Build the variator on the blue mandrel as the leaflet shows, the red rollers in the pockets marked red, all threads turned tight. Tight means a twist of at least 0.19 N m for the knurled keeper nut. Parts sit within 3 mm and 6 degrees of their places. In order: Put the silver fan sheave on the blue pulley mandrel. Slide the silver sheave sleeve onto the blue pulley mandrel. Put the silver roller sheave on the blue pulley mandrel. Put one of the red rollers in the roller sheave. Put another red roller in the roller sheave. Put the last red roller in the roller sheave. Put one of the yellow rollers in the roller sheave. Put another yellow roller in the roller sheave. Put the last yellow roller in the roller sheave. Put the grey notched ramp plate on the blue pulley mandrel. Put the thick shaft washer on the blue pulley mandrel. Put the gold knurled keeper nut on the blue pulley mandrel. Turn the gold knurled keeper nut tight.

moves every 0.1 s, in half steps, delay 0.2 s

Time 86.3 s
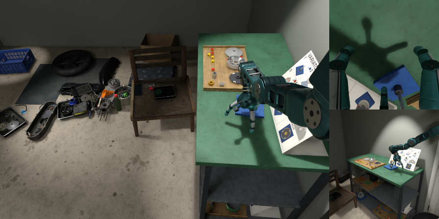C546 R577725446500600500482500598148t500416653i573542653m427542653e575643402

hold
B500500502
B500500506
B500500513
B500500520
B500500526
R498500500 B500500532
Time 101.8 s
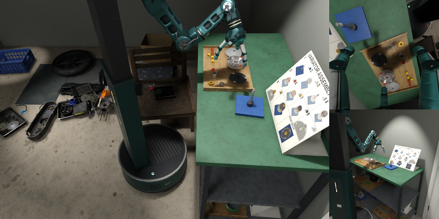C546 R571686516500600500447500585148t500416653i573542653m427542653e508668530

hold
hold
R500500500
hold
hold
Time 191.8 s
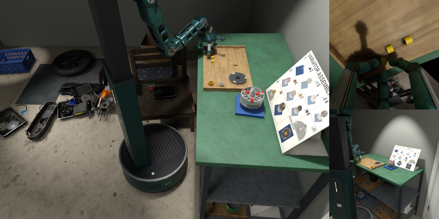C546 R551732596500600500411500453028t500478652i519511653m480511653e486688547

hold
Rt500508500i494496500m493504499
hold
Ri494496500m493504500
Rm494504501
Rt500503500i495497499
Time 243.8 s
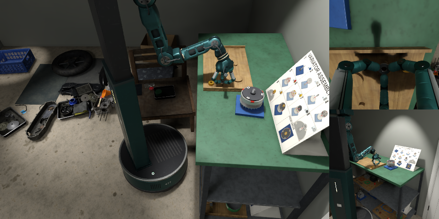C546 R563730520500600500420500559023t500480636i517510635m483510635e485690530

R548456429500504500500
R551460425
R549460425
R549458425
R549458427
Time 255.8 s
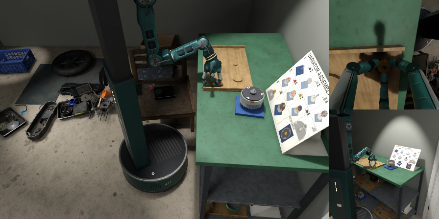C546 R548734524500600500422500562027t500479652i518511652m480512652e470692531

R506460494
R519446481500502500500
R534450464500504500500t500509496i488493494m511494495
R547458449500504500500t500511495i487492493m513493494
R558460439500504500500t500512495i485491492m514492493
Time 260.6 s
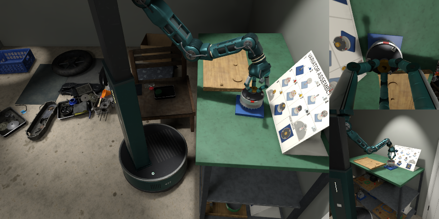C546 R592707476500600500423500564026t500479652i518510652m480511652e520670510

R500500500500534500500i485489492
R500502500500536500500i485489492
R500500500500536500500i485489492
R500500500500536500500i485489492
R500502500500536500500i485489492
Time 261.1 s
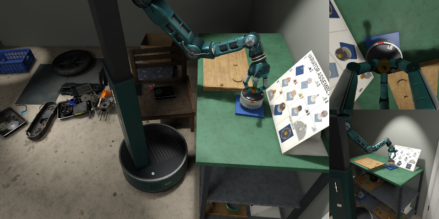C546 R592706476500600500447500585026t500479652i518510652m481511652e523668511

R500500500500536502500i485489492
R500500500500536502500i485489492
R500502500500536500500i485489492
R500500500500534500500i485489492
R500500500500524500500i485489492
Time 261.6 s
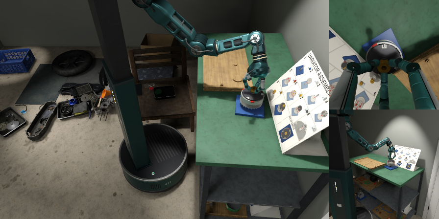C546 R592707476500600500479500598026t500479652i518510652m481511652e527665512

R500500500500510500500i485489492
Ri485489492
Ri485489492
Ri485489492
R500502500t500506498i492494497m508496497
Rt500501500i499500500m501500500
Rt500499500i501500500m499500500
Rt500498500i501501500m499501500
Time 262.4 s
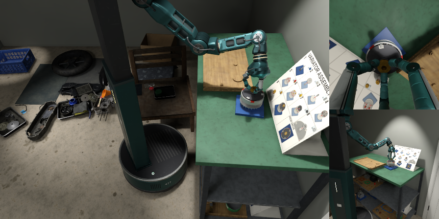C546 R592706476500600500489500599027t500479652i518511652m480512652e528663512

Rt500498499i502501499m499501499
Rt500498500m498501500
Rt500498500i502501500m498501500
hold
R500498500t500498500i502501500m500500501
Ri502501500
hold
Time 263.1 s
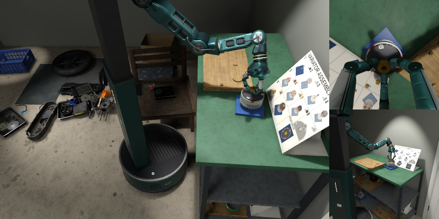C546 R592707476500600500489500599035t500474652i522513652m477513653e528663512

hold
R500482500t500504500i496498500m505497499
R500466502500498500500
R496472502500494500500t500504500
R492488502500488500500t500504500i496498500m504498500
R488498501500482500500t500504500i496498500m504498500
R486500501500476500500t500504500i496498500
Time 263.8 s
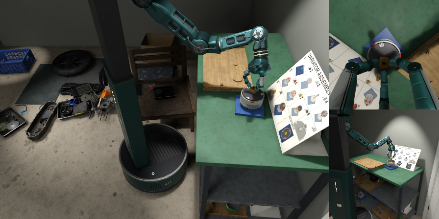C546 R591702477500600500486500599027t500478652i519511652m482511652e528663512

R484500501500470500500t500504500i496498500m504498500
R482500501500468500500t500504500i496498500m504498500
R480500501500470500500t500504500i496498500m504498500
R482500501500472500500t500504500i496498500m504498500
R486500501500476500500t500504500i496498500m504498500
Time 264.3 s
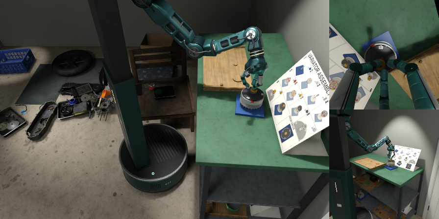C546 R587701477500600500461500592014t500484652i514508652m487508652e521670512

R490500501500480500500t500504500i496498500m504498500
R490502501500480500500t500504500i496498500m504498500
R486504501500478500500t500504500i496498500m504498500
R486508499500480500500t500504500i496497500m504498500
R490510499500484500500t500505500i496497500m504498500
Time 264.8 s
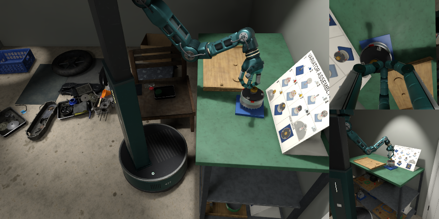C546 R584702477500600500444501583003t500490652i509505652m492505652e518673512

R498516502502490500500t500503499i496497498m505497498
R504518504t500505497i494496496m507496496
R510514507t500505497i493496496m507496496
R513506511
R515500513
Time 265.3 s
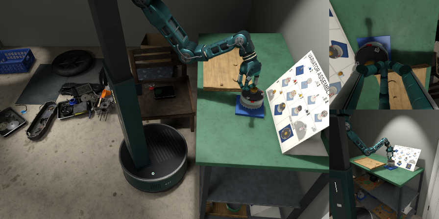C546 R582705477500600500434500575000t500492653i507504653m493504654e514675512

R515498511
R510500507
hold
Rt500508497i490494494m511494494
Rt500505498i493496496m507496496
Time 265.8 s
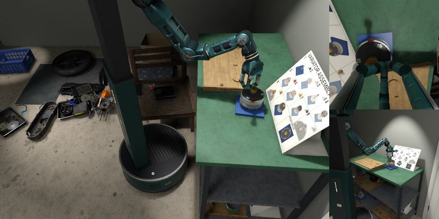C546 R585706480500600500434500575000t500493653i507504653m493504653e516674513

Rt500505497i492495495m508495495
R510500507t500503498i494497497m506497497
R523500519
R539500520t500505497i491495495m509495495
R548502507t500506497i490494494m510494494
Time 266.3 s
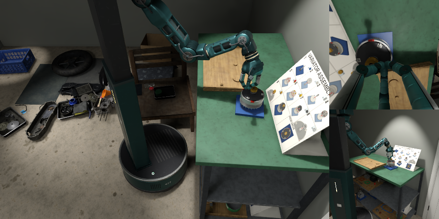C546 R586706481500600500434500575000t500493652i507504653m493504653e517673514

R549504489t500505497
R545502479t500502499i495497497m505497497
R534500472500500500500t500502498
R519500459
R501502452
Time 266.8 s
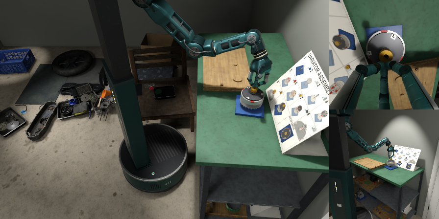C546 R597706482500600501434499575000t500492652i506504653m493504653e526665512

R481504455i497498498
R466506462
R458508467t500503498m505497496
R455504483m505497497
R452502501
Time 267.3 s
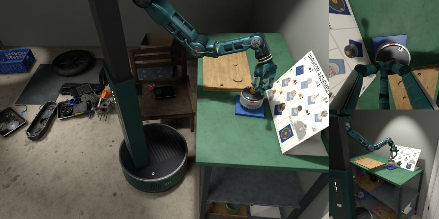C546 R596706471500600500434500575000t500492652i506504652m493504653e524666507

R457504521
R470506538m503498498
R485508547i496498497
R495506550m502499498
R505504544
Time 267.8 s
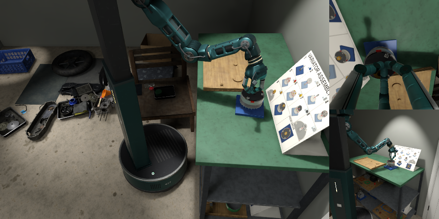C546 R586706474501600500434500575000t500491652i507504653m495503652e517673511

R523502542t500505498i493496496m507496496
R540502529t500504497i492495495m508495495
R546502507t500504498
R547502491t500501499i495497497m505497497
R545500479i496498498m504498498
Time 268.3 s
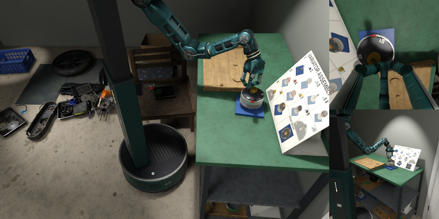C546 R590706483500600500434500575000t500494650i507504652m493504652e520671514

R536502472t500500499i497498498m503498498
R521500457t500501499
R501502452i498499499m503498498
R481504455
R466506464
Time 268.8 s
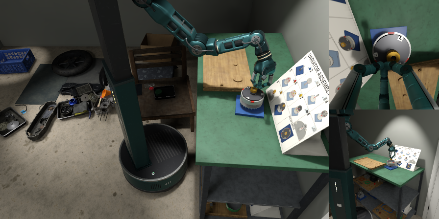C546 R600706478500600500434500575000t500491651i506503651m493504652e527663510

R460506469m503498498
R457504483
R452502501
R457504521
R472506538
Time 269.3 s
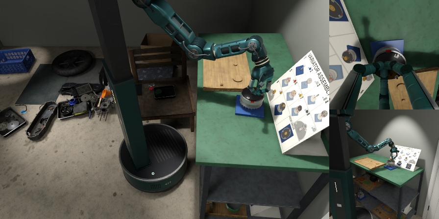C546 R593706469501600500434500575000t500491651i507504652m493504651e522667507

R485506547
R495506550
R505504544
R523502544t500505498i493496496m506496497
R540502531t500505498i491495495m508495496
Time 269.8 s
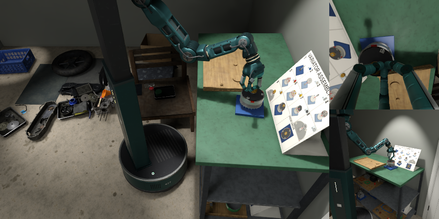C546 R585707478500600500434500575000t500492650i507504652m493504651e516674513

R548502507t500505499m509495496
R547502491t500505499m509495496
R543500481t500505499i491495496m510494496
R534500472i490494495
R521500457t500503499i495497498m505497498
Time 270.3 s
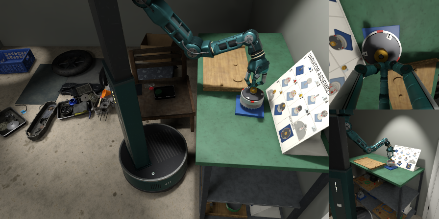C546 R595707483499600500434499575000t500493651i507504652m494504652e524667513

R503502452m505497497
R481506453
R466506462t500503498
R458506471i497498498
R457504485m505497497
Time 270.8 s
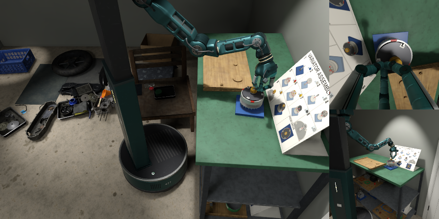C546 R599706474500600500434500575000t500492652i505503652m493504653e526664509

R452504501
R457504521
R472506538
R487506547
R495506550t500503498
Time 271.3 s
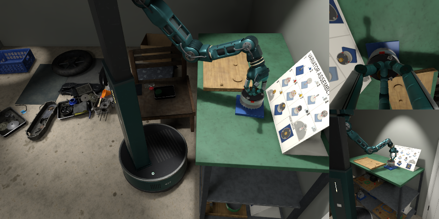C546 R588707470501600500434500575000t500492652i507504653m494503652e519671508

R505504546m503498498
R523502544t500505497i492495495m508496495
R540502529t500506498i491495495m509495495
R548502509i490494495m510494495
R549502491
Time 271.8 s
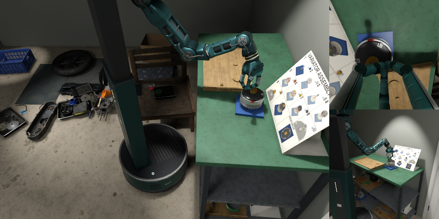C546 R586707481500600500434500575000t500494651i507504653m493504652e517674514

R547500481t500505498
R533502482t500507497i490494494
R517498485t500506498i491495495
Rt500507497i490494494m511494494
Rt500508497
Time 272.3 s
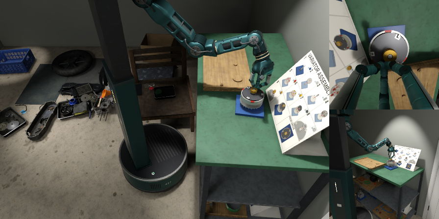C546 R598707482500600501434499575000t500493652i506504653m494504653e525666513

hold
R503502488t500506497i492495495m509495495
R513500483t500495499i502501498m499501498
R517496481t500483500i514508500m486508499
R511484489t500479500i518511500m482511499
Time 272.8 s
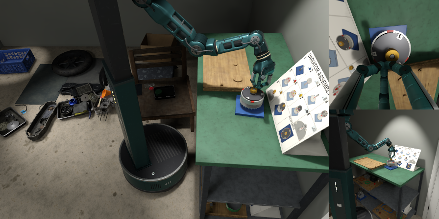C546 R599707481500600500434500575000t500493653i506504653m493504653e526665512

R500474496
R488476499t500491500i511507500
R480482501t500497500i504503500
R476492499
R476498495
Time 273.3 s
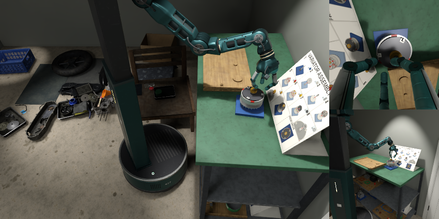C546 R600703478500600500434500575039t500472652i524514653m476514652e528663510

R476500495
R478500495
R480500495
R484500497
hold
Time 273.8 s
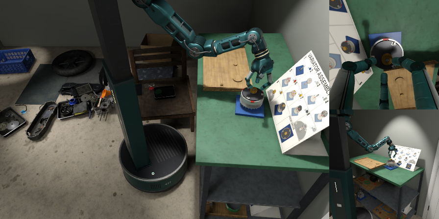C546 R593702477500600500434500575042t500471653i526515652m475514652e523668510

hold
hold
hold
hold
hold
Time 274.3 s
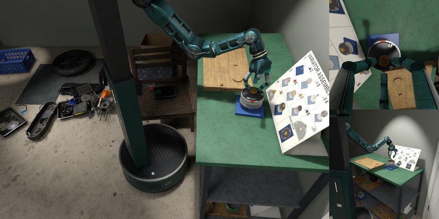C546 R592702476500600500434500575042t500471653i526515652m475514652e522668510

hold
R500518500
R500534500
R498534500
R500522500
R500510500
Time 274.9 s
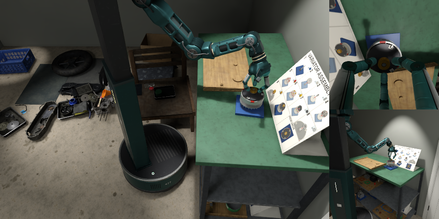C546 R592707476500600500434500575042t500471653i526515652m475514652e521669511

hold
hold
Rt500506500i495497500m504497500
Rt500511500i490494500m509495500
Rt500504499i495497499m505497499
Rt500512495i484491493m516491493
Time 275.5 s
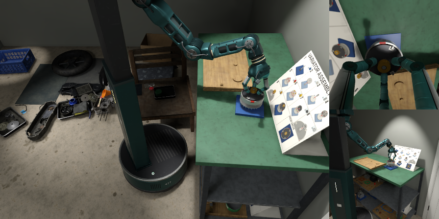C546 R592708476500600500434500575033t500476653i522513653m478513652e521670511

Rt500521488i474485483m526485483
R500500500t500527485i469482477m532481477
Rt500525486i470483478m531482478
Ri470483479
hold
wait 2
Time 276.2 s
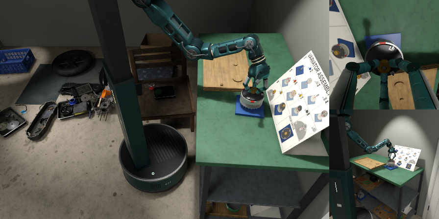C546 R592709476500600500434500575024t500479651i518510651m482510651e521670511

hold
R500496500
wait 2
R500496500498512500500
R500496500498526500500
R500496500500532500500
R500496500500532500500
R500496500500532500500
R500496500500532500500
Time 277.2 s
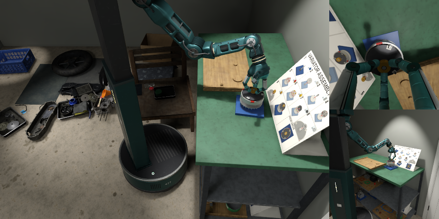C546 R592709476500600500452500588024t500479651i518510651m482510651e523668512

R500496500500524500500
R500496500500516500500
R500496500500514500500
R498496500500512500500
R498496500498512500500
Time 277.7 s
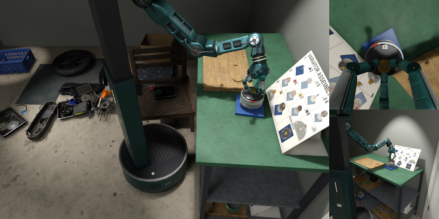C546 R592709476500600500469500595024t500480651i518510651m482510651e525666512

R500496500498512500500
R500496500500512500500
R500496500500514500500
R500496500500514500500
R500496500500512500500
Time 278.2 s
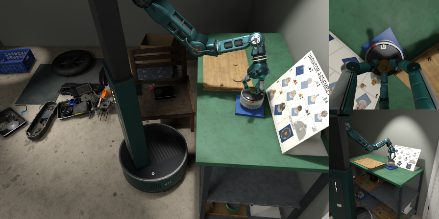C546 R592709476500600500479500598024t500480651i518510651m482510651e527665512

R498496500500512500500
R498496500500514500500t500524487i471482479m530481478
R500496500500522500500i471482479m530481478
R500496500500530500500i471482479m530481478
R498496500500526500500i471482479m530481478
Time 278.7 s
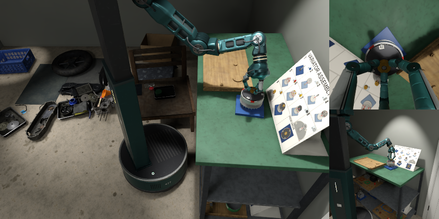C546 R592709476500600500491500600024t500480651i518510651m482510651e528663512

R498496500500518500500i471482479m530481478
R500500500500494500500i471482479m530481478
Ri471482479m530481478
Ri470481479m530481478
Ri471481479m530481478
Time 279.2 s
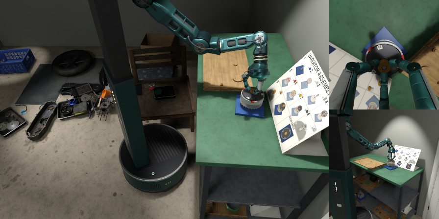C546 R592708476500600500496500600025t500479651i518510651m482510651e529662512

Ri471481479m530481478
R500498500500506500500i471481479m530481478
R498498500500512500500i471481479m530481478
R498498500500516500500i471481479m530481478
R498498500500518500500i471481479m530481478
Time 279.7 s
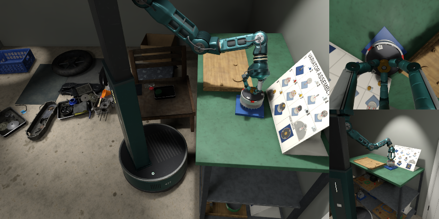C546 R592708476500600500498500600025t500479651i518510651m482510651e529662512

R498498500500516500500i471481479m530481478
Ri471481479m530481478
Ri471481479m530481478
Ri471481479m530480478
Ri471481479m530480478
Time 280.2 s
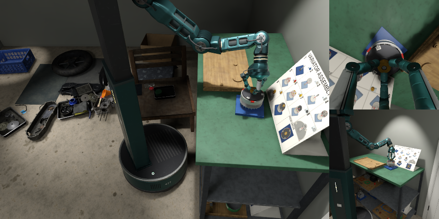C546 R592708476500600500507500600025t500479651i518510651m481511651e530660512

Ri471481479m530480478
Rt500518491i477485485m524484484
Rt500506497i492495496m509494496
Rt500499500i501500500m500500501
Rt500499500i501501500m499500500
Rt500498500i502501500
Rm499500499
Ri501501500
hold
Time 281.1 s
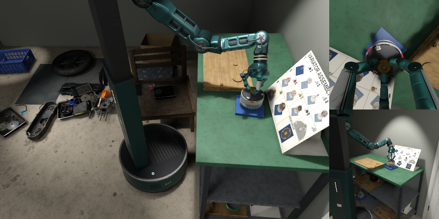C546 R592708476500600500508500600031t500476651i520512652m479512652e530660512

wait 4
R500502502
hold
hold
hold
R500474500t500494500i505503500m495503500
R498450500t500485501i511506501m490506501
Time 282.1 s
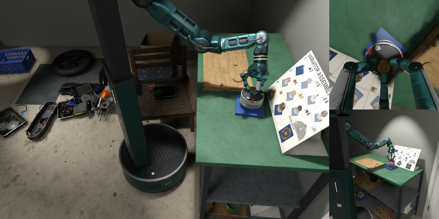C546 R592709477500600500508500600032t500476651i521512652m478512652e531660512

R488440505500496500500t500481501i515509501m485509501
R475442513500492500500t500487501
R461452520500488500500
R453466521500486502500i504502500
R461478518502490502500t500499500
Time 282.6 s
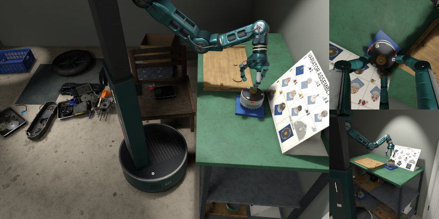C546 R587694479501600500503500600067t500458652i536521653m464521653e529663513

R475486513502494502500
R488494505500496502500
hold
R500500500
hold
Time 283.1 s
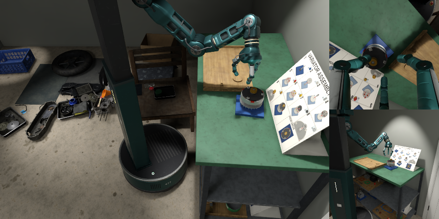C546 R580691482500600500497500600069t500457653i537522653m463521653e525667514

hold
hold
hold
hold
hold
